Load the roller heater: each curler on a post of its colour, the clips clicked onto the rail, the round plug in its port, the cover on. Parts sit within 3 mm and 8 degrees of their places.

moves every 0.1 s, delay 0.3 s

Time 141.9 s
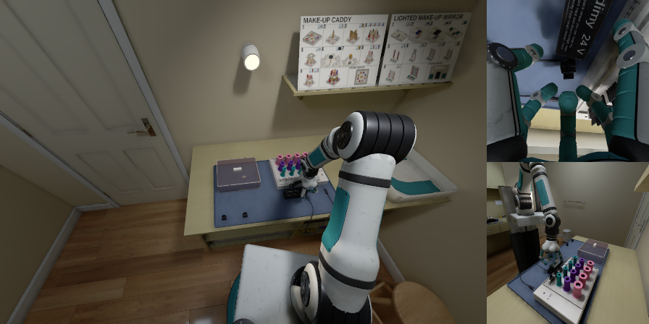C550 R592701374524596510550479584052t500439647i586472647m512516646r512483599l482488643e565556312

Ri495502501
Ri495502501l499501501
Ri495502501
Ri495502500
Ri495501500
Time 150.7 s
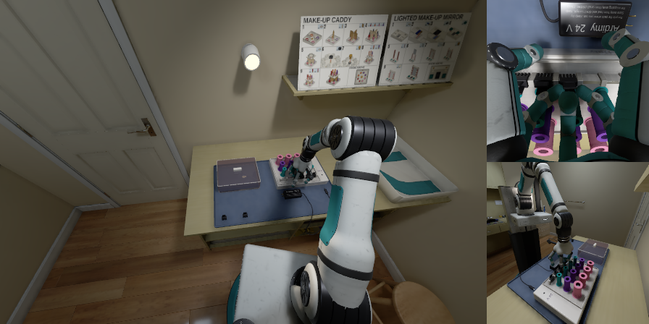C550 R581697392497600500430498571052t500439647i572476647m513515643r512483599l489494642e567564319

Rl485495507
Rm499499500l486496507
Rl487496506
Rl488496506
Rl489497506
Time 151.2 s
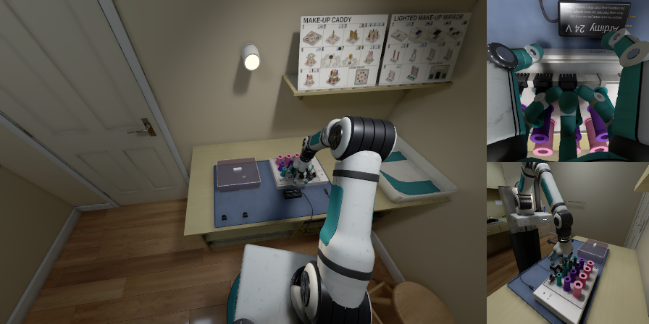C550 R580697392497600500430498571053t500439647i572476647m515516643r512483599l486493639e567564319

hold
R503500500502500500500l490497506
R502500499503500500500
R502499498506501500500l489497506
R502499497509501500500l488497506
R502499497510501500500l487496506
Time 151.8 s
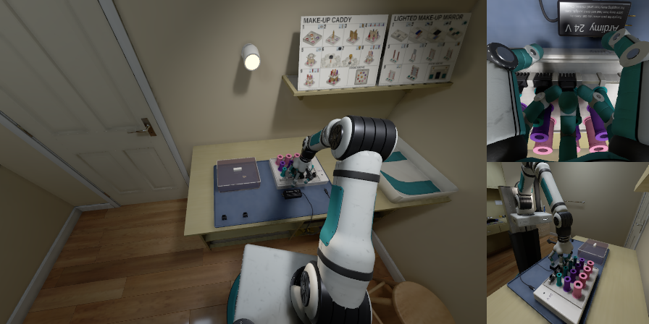C550 R580696392497600502430497571052t500439647i572476647m514515643r512483599l485493641e567563319

R502499497509501500500l486495506
R502498498506501500500l487493505
R502499499503501500500l489493504
R502499500502501500500l493494503
Rl495495501
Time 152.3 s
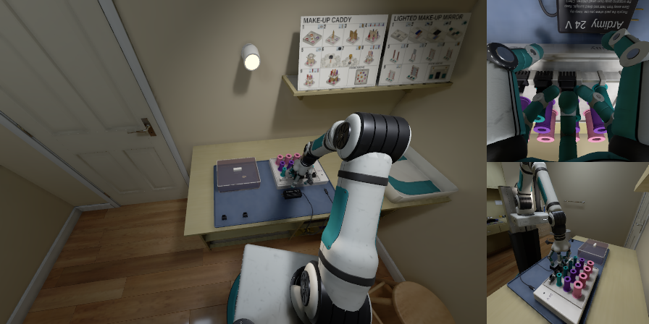C550 R580696391498599517431487571052t500439647i572476647m514515643r512483599l480492645e567559314

Rl498497500
Rl500498499
Rm494495500l498501502
Rm491492495l498502503
Rm490489492l506505500
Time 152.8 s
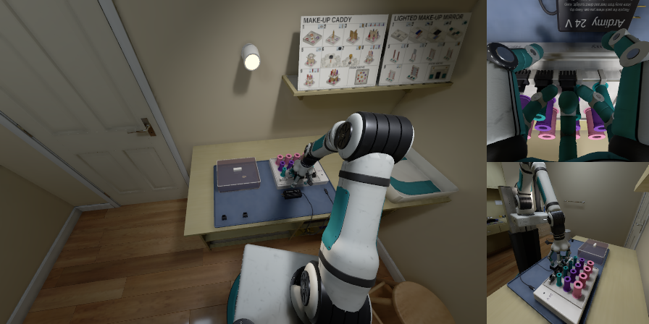C550 R580696391498598519432485571052t500439647i572476647m514515643r512483599l480490644e567558313

Rm491489491l513507492
Rm492489491
Rm492489490l509504493
hold
hold
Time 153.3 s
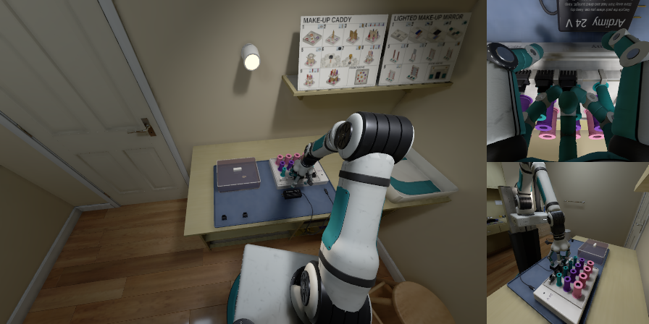C550 R581696391498598519432485571045t500439647i572476647m506508639r512483599l486495643e567558313

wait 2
R501497498
R501493498
R501490499
R501489498
R501489499
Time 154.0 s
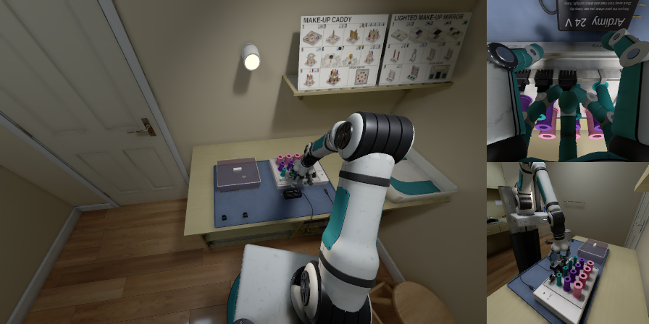C550 R580695391498598519432485572045t500439647i572476647m506508639r512483599l486494642e567558313

R501490499
R500492499
R500495499
hold
hold
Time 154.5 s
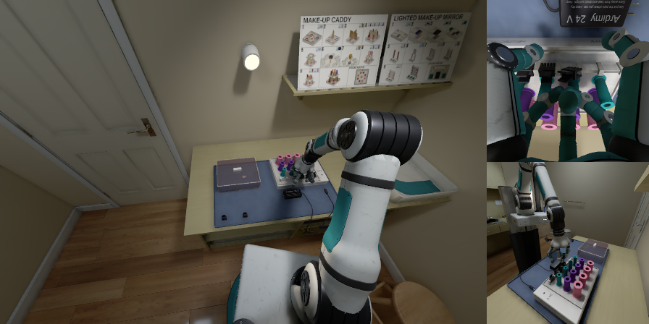C550 R581690391498598519432485571039t500439647i572476647m502500633r512483599l489496640e566555310

hold
Rt500512500i483506502m505509508l494498505
Rm507512509
Ri483506501m507512509l493498505
Ri487504500m506509507l495498504
Ri491503499m504505505l497499502
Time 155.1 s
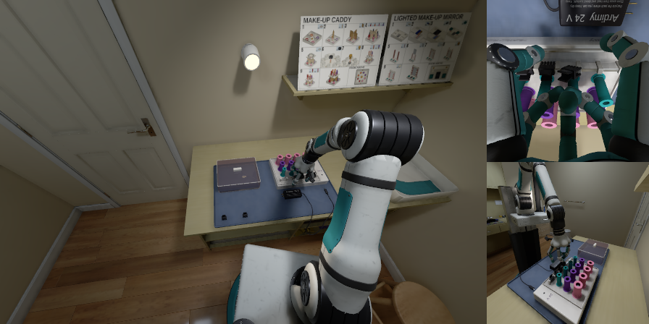C550 R581689391498598519432485571037t500444647i565479648m503503636r512483599l487496642e566555310

Ri493502498m503504504
Rm502503503
hold
hold
R501498499500502501500
R501498499499504502500
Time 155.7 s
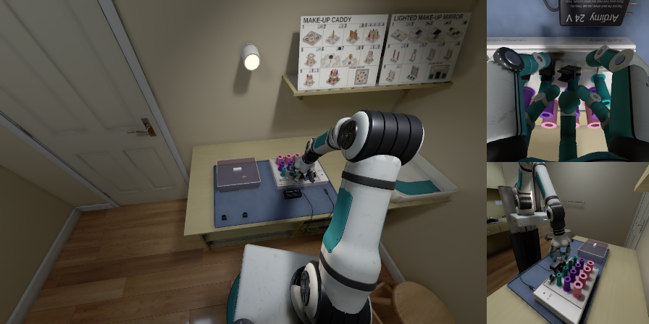C550 R581689391498598519432485571043t500451647i547485647m511516646r512483599l481494647e566555310

R501498499499508504500
R501497499498512505500
R501496499497515507500
R501497499497518508500
R502497498497520509500
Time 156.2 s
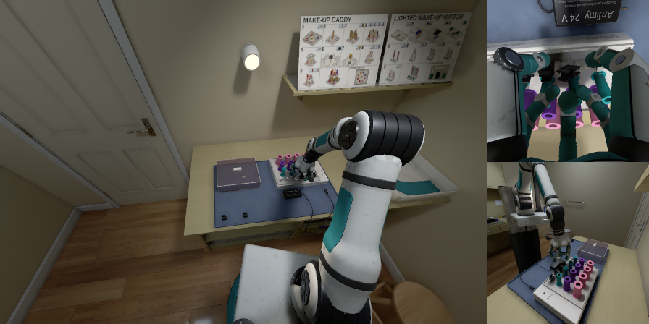C550 R581689391496598518439483578044t500451647i547485647m512516647r512483599l481494647e566555310

R502497498497521510500
R502497498497523511500
R502497498496524511500
R503497498496524511500
R503498497496524511500
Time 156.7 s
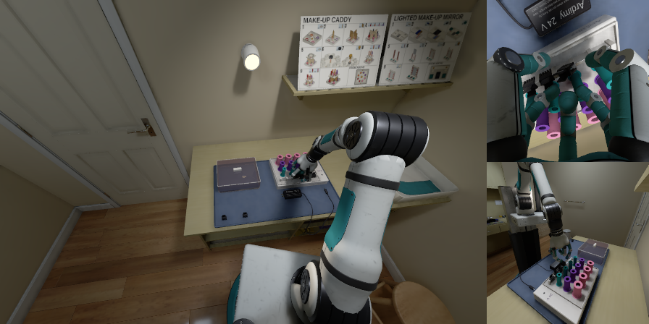C550 R581687391485598515475482595044t500451647i547485647m512516647r512483599l481494647e569556310

R503499497496523511500
R503499496496523511500
R503499496497523511500
R502499496497522510500
R502499497497520509500
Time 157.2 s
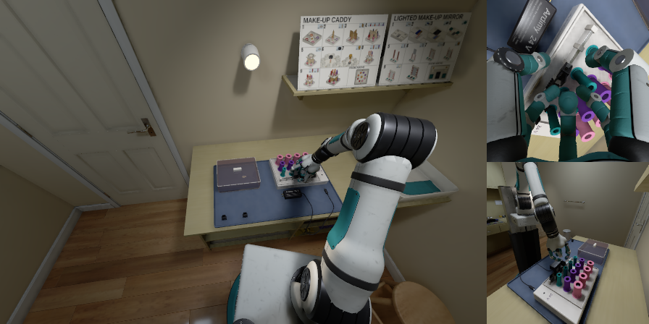C550 R582687390472595517523489597044t500451647i547485647m512516647r512483599l481494647e573557310

R502499497497518508500
R503500497498515507500
R502500497498511506500
R501499498499507504500
R501499498500505502500
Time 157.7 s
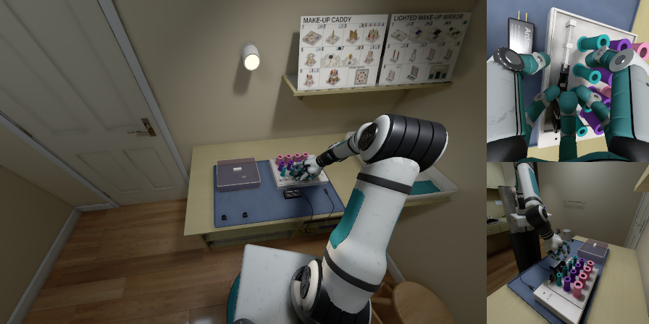C550 R582687389465591523556501583044t500451647i547485647m512516647r512483599l481494647e576557309

hold
hold
hold
R501505499
R501511498500501500500
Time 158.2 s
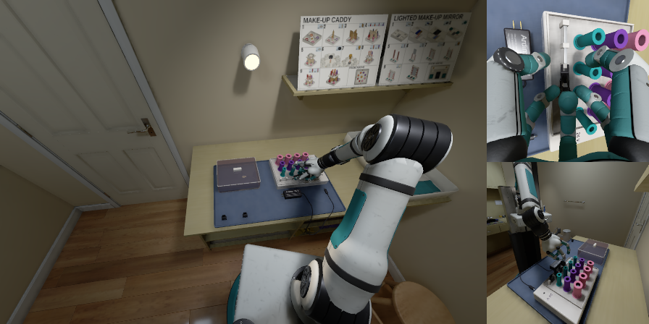C550 R583687388462589527567506574044t500451647i547485647m512516647r512483599l481494647e578557308

R499512499
R497510501
R497508502
R497506501
R498504501
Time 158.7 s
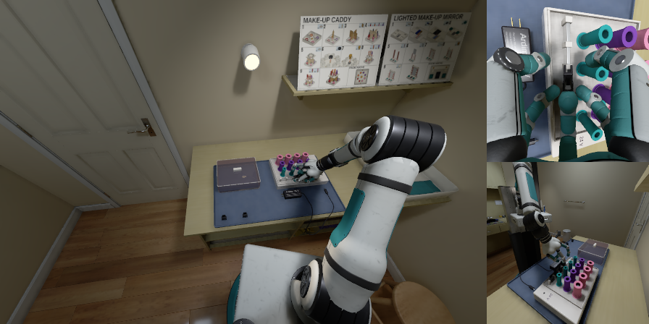C550 R583691388462589527568506573044t500451647i547485647m512516647r512483599l481494647e578559310

R499502500
hold
R500500499
hold
hold
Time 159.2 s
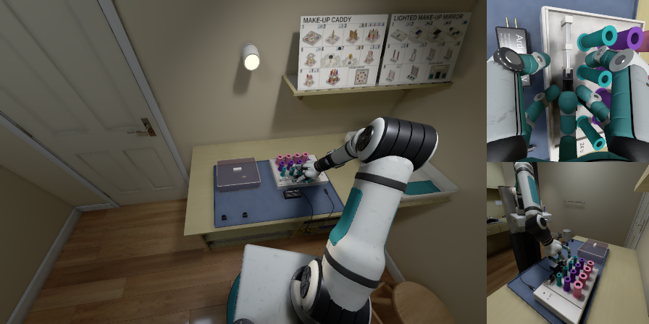C550 R582694389462589527568506573044t500451647i547485647m512516647r512483599l481494647e578561312

Rm496494500l507502500
Rm491487492l515505492
hold
Rm491488491l514505491
Rm490489491l513506491
Rm489490491l513508491
hold
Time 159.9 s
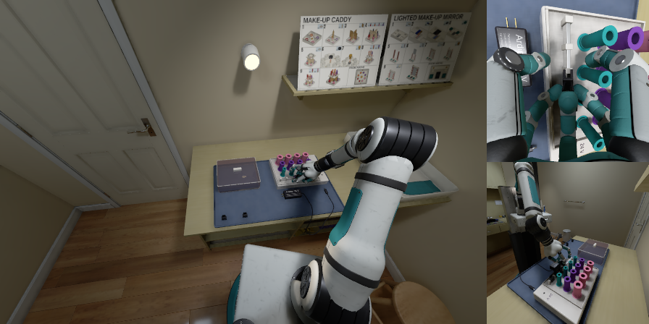C550 R581694389462589527568506573039t500451647i547485647m509510645r512483599l488495644e579561312

Rl512509491
hold
hold
R496499497499499499500
R492499495497499498500
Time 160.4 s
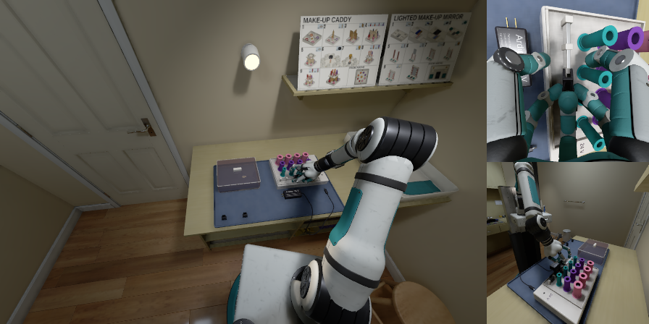C550 R581694389462589527568506573039t500451647i547485647m509509644r512483599l489494643e579561312

R485498491494499496500
R479498487491499494500
R470500483489499491500
R465500481488500487500
R464499480489500483500
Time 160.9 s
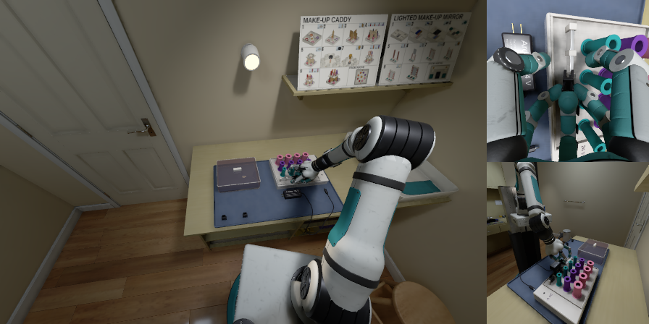C550 R578694387465591523567507574039t500451647i547485647m509509644r512483599l489495643e575559312

R465499480491499481500
R465501479495499481500
R466503479498499481500
R467508480501498483500
R470513482503497485500
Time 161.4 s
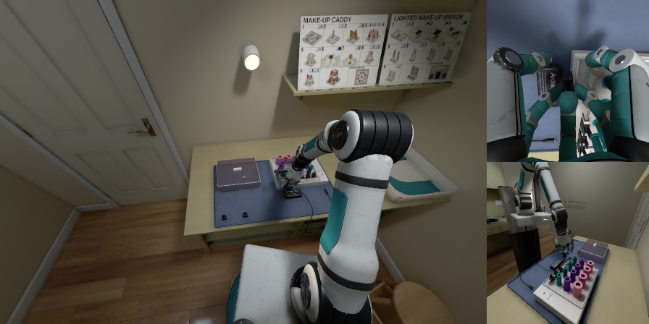C550 R561694377491599503568504573039t500451647i547485646m509509644r512483599l490496643e559554310

R477518485502498489500
R485520490501499492500
R494517494501499495500
R498512497501500498500
hold
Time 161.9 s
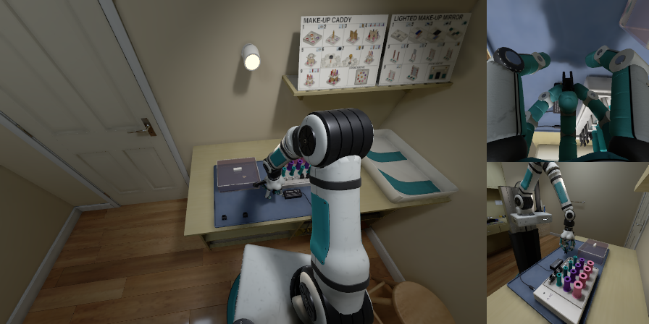C550 R545700368520598505563483576039t500451647i547485646m510509644r512483599l490496643e543554309

R501501499
hold
hold
R502499499499500507500
R503500499497500515500
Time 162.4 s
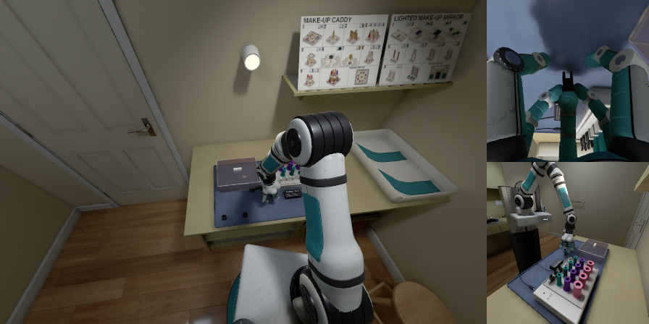C550 R543706366525597506562479576039t500451647i547485646m510509644r512483599l489496643e539557313

R505500499497500518500
R504500500498500517500
R503501500499500510500
R501503500
R500504499
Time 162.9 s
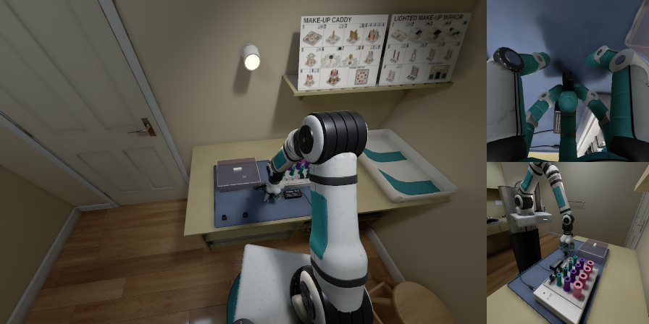C550 R543707366505600502565495576039t500451647i547485646m510509644r512483599l490496643e545557313

R500503499
R501501499
hold
hold
Rm492493494l509505494
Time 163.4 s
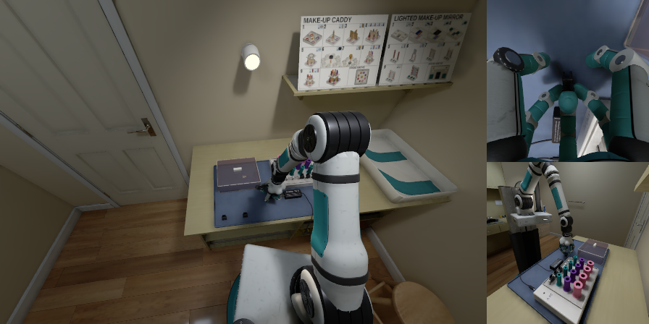C550 R543709366499600502565499576039t500451647i547485646m510509644r512483599l490496643e548558314

Rm504506500l493498500
hold
Rm504506500l493498500
Rm504506500l493498500
Rm501503501l498499501
Rm498501502l502501502
Rm496498502l506502501
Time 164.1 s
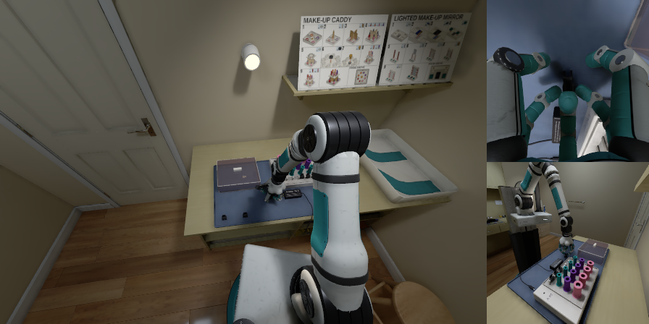C550 R543709366499600502565499576043t500451647i547485646m513514644r512483599l483494643e548558314

Rl505502501
Rm498499501l502501502
Rl499500502
Rm500500501
hold
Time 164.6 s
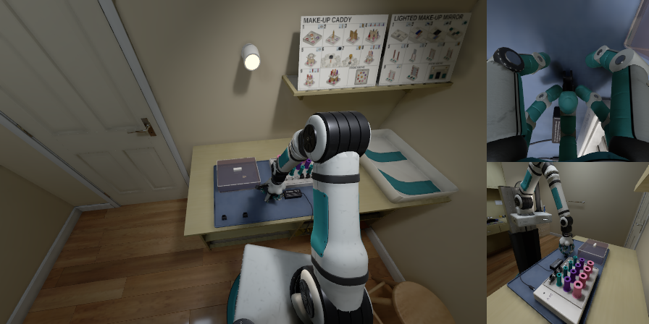C550 R543709366499600502565499576043t500451647i547485646m512515646r512483599l485495644e548558314

R501498499
R501494499
R501488499
R501479499
R501471499
R501471498
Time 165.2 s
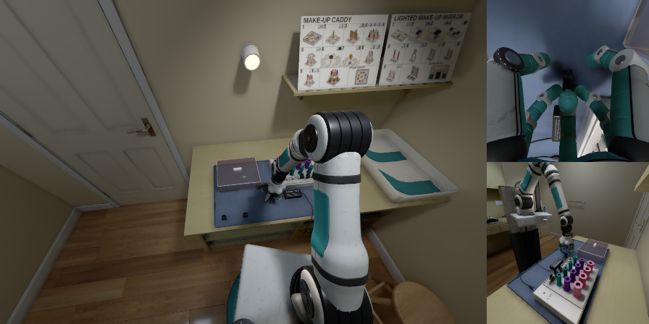C550 R543707366499600502565499576043t500451647i547485646m511515647r512483599l484495646e548557314

R501477498
R501488499
hold
hold
hold
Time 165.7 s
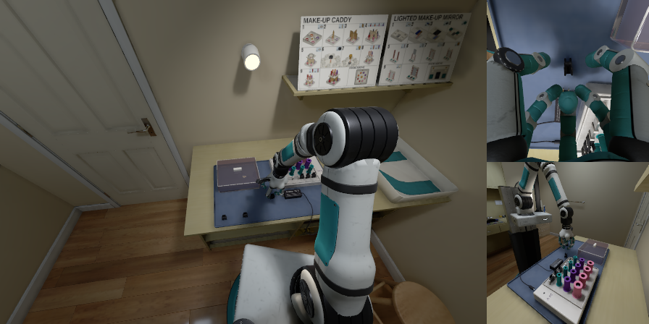C550 R544694366499600502565499576043t500451647i547485646m511515647r512483599l484495646e549550305

Rm501502500l498500500
hold
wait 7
R501498499501497500500
R501499499501494500500
R502499498501491500500
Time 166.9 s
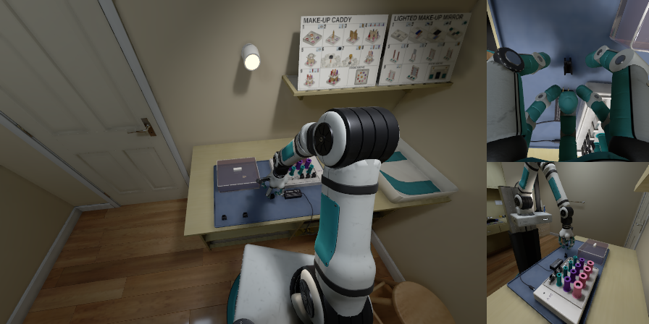C550 R544694366499600502565499576044t500451647i547485646m512517647r512483599l483495646e549550305

R503500498501487500500
R502501498501482499500
R501502498502479498500
R501502498502477499500
R501502499502475499500
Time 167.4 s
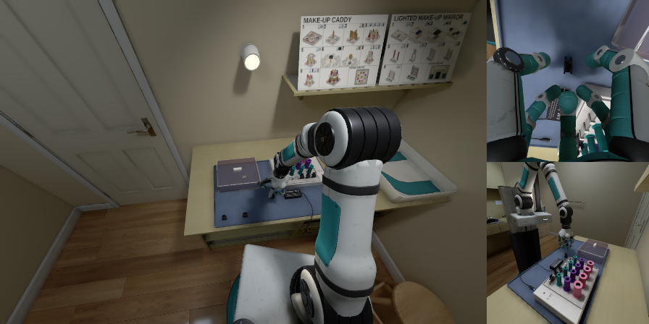C550 R544694366499600503550498586044t500451647i547485646m512517647r512483599l483495646e549549304

R501503499502473498500
R501503499503472498500
R501502498503472499500
R501502498502472499500
R501502499502472498500
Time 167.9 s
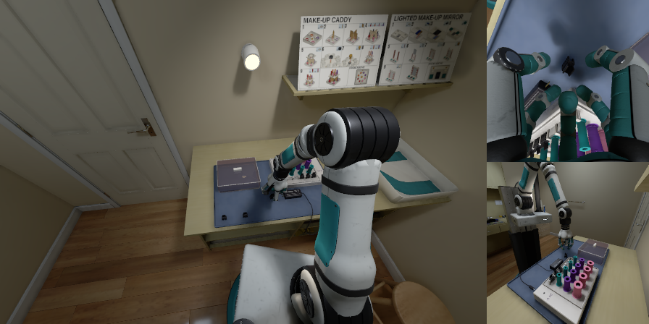C550 R544696366500600507505493600044t500451647i547485646m512517647r512483599l483495646e549550304

R501502499503472498500
R501502499503473499500
R501502499502475499500
R501502498502476498500
R501503498502478498500
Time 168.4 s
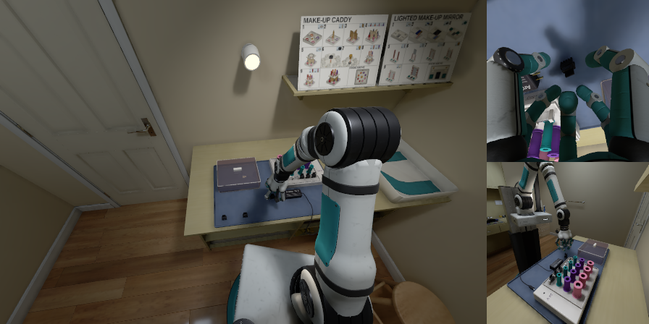C550 R544698366498599511453489587044t500451647i547485646m512517647r512483599l483495646e549550305

R501502499501482499500
R501501499501486499500
R500501499501491500500
R500501499501495500500
hold
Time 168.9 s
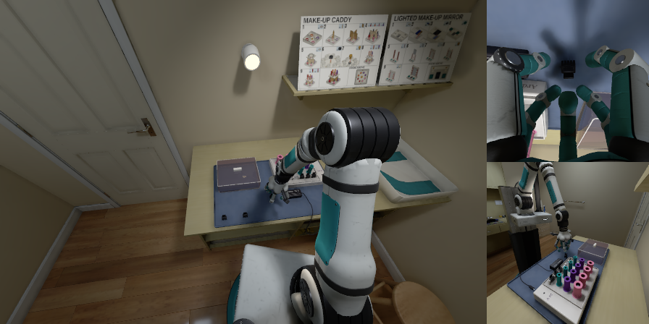C550 R544700366496599513422489561044t500451647i547485646m512517647r512483599l483495646e550550305

R501499499500499500500
hold
hold
R501505498500504500500
R500511497500506500500
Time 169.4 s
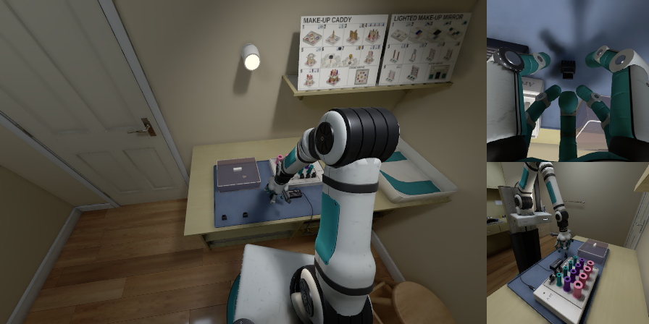C550 R544700366496599513417489555044t500451647i547485646m512517647r512483599l483495646e550550306

R500513498500505500500
R501513499
R501511499
R501507498
R501503498
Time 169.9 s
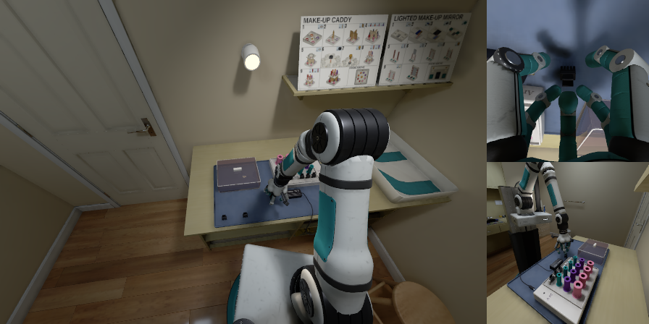C550 R544705366497599513421489561044t500451647i547485646m512517647r512483599l483495646e550553309

hold
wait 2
Rm495492498l511503496
Rm491488492l514504492
Rm491488492l514504491
Rm491488491l514505491
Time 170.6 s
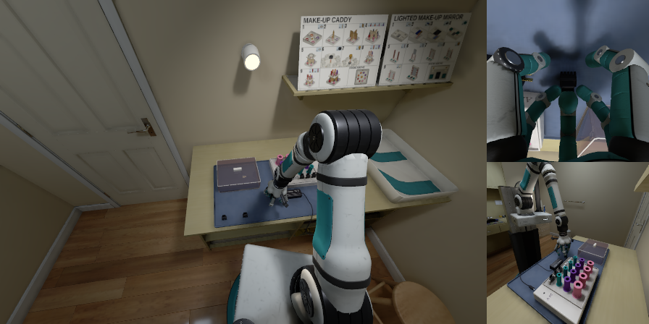C550 R544708365497599513421489561044t500451647i547485646m512517647r512483599l483495646e549555311

Rm489490491l513507491
Rm488491491
hold
hold
hold
